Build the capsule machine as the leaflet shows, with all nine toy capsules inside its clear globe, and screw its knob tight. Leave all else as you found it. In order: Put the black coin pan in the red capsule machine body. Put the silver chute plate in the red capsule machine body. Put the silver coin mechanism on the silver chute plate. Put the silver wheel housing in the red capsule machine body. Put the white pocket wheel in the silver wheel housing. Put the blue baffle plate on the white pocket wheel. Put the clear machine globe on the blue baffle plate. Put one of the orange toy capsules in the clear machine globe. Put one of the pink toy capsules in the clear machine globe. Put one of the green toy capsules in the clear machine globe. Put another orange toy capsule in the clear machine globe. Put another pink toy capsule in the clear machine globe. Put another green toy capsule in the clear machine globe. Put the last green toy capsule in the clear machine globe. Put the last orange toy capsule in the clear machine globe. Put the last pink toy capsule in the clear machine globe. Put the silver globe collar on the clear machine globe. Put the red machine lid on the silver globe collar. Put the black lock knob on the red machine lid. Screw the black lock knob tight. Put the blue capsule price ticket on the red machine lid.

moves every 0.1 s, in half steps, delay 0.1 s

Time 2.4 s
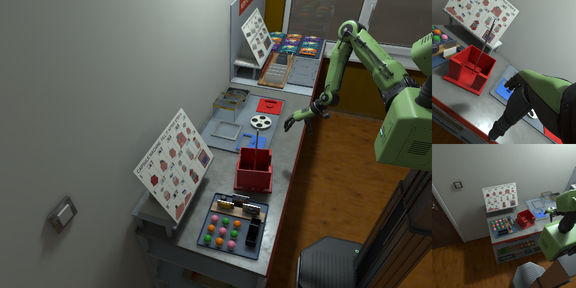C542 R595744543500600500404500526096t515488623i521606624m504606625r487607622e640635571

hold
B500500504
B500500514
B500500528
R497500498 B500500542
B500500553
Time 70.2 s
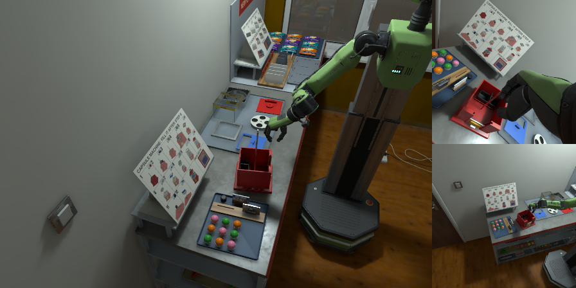C542 R560727512498600504402497517020t515529624i523564625m506564626r490540566e603708573

R500468500e504460505
R500482500e503474504
hold
R502498501
R500498500
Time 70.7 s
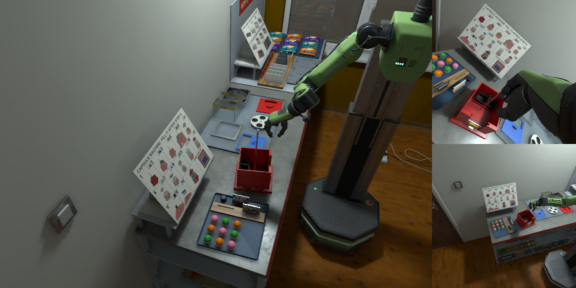C542 R560723513498600504401497517020t515529624i523564625m506564626r490540566e603703574

hold
hold
B502500500
B508500500
B517500500
B528500500
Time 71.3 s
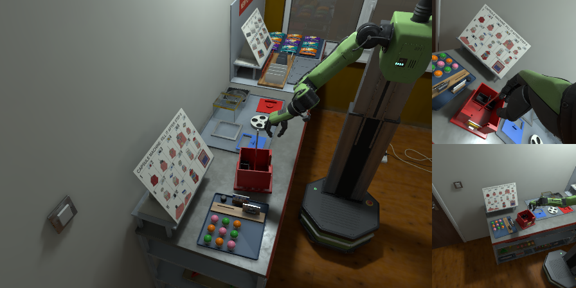C542 R560722511498600504401497517020t515529624i523564625m506564626r490540566e602702571

B539500499
B548500499
B555500499
B561500499
B566500499
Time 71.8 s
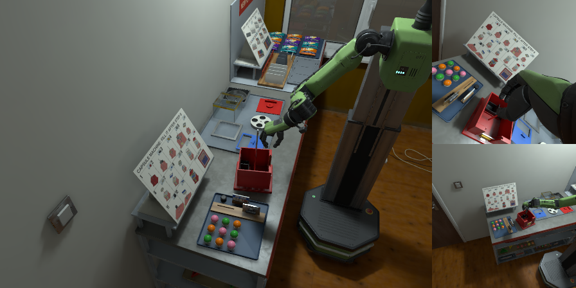C542 R551723489498600504402497517020t515529624i523564625m506564626r490540566e593702547

B569500499
B571500499
B571500499
B568500499
B564500499
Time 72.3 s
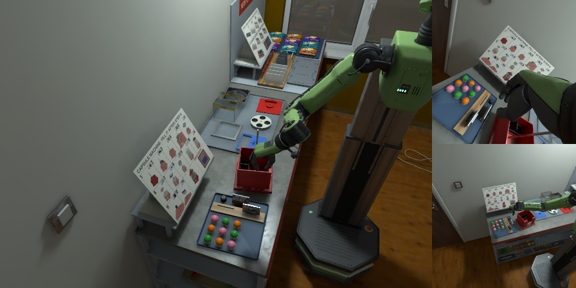C542 R537723456498600504402497518020t515529624i523564625m506564626r490540566e579702513

B559500499
B552500499
B544500499
B534500499
B524500499
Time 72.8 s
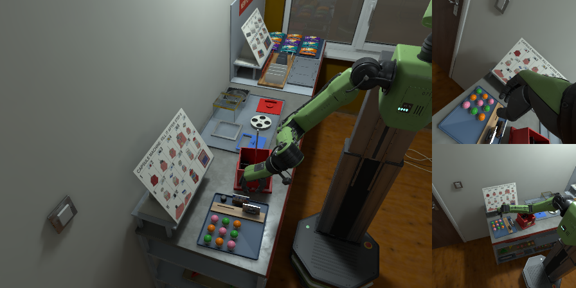C542 R527723430498600504402497518020t515529624i523564625m506564626r490540566e570702490

B513500500
B505500496
B500500483
B499500464
B500500450
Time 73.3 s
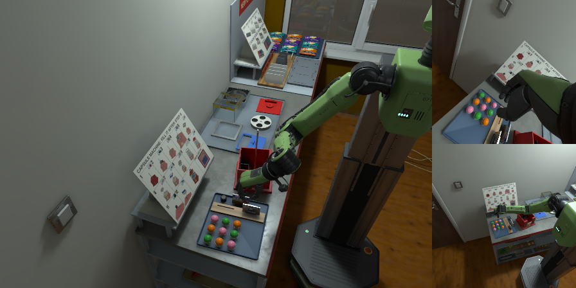C542 R524723430498600504402497521020t515529624i523564625m506564626r490540566e569702492

R498500503 B500500447
B500500455
B500500471
R504498497
R503498495
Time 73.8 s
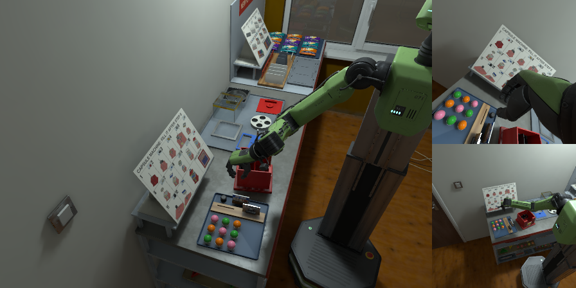C542 R516723454499600504407497535020t515529624i523564625m506564626r490540566e570702506

R500500496
hold
hold
hold
R502512505497508501500t500493500i500507500m500507500
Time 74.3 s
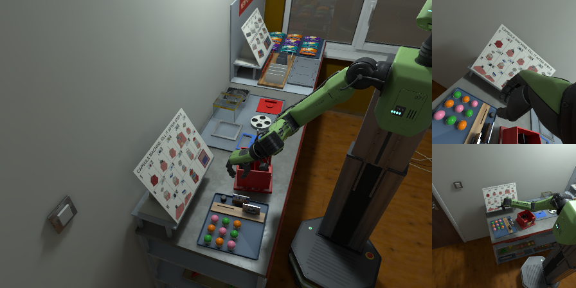C542 R516723453499600504406497535020t515529624i523564625m506564626r490540566e570702505

R503524511496518500500t500492500i500508500m500508500
R505538516494526499500
R507544520491530500500
R509548521490534501500
R509548521490534501500
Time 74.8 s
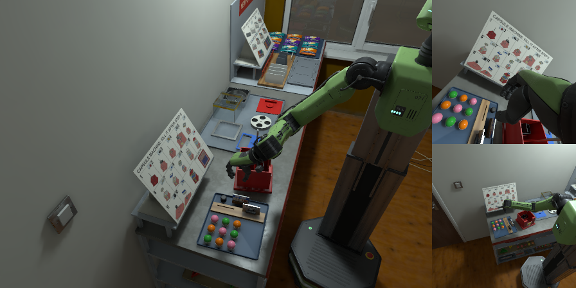C542 R517731456499600499415500553035t515522624i523572625m506572626r490540566e573705507

R509548521493536501500
R510548519493536501500
R511548518493536501500
R512546516493536501500
R512544516495536502500
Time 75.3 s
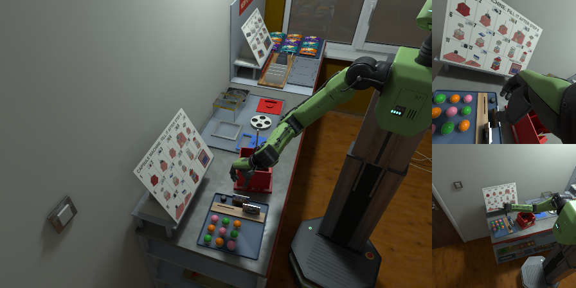C542 R520744461497600492436505577036t515522624i523572625m506572626r490540566e577708508

R513544514496536500500
R514544512496536500500
R515544511496536503500
R516544509496534503500
R516542509497536501500
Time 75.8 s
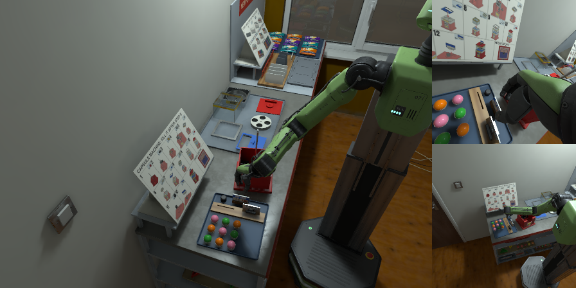C542 R523756464493599489465508593036t515522624i523572625m506572626r490540566e580711505

R517540507499536502500
R519540504499536502500
R519540504501536503500
R520540502501536503500
R520538502503536504500
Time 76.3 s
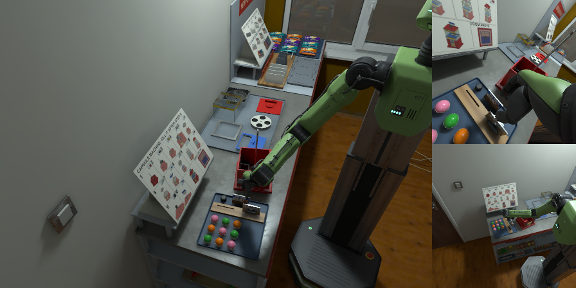C542 R527766466487599492497508600036t515522624i523572625m506572626r490540566e583713499

R521538500503534504500
R519532499503530504500
R517528498503528504500
R514522499503522502500
R511518497502516501500
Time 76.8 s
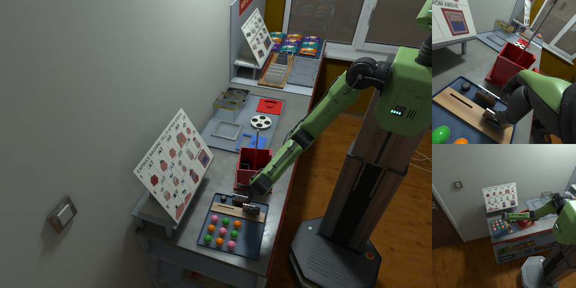C542 R532775466483598499525506597036t515522624i523572625m506572626r490540566e585714492

R505510498502508501500
hold
hold
hold
hold
R501512489497498498500
